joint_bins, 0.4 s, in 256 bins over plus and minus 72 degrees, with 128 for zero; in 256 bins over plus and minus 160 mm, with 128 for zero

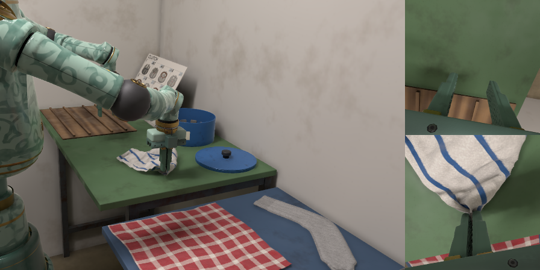R joints 67 16 -86 73 95 -95 -8, 492 -71 42, 0 1 -100, 100 9 0, 3. L joints 57 60 -69 119 102 -107 6, 381 274 122, 0 0 -100, -99 -11 0, 42. Torso joints 394. Base. Camera 117 -1148 537, 40 86 -32, 92 -39 7

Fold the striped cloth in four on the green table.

127 129 128 128 127 129 125 1 128 128 128 128 128 128 128 98 128 128 128 128
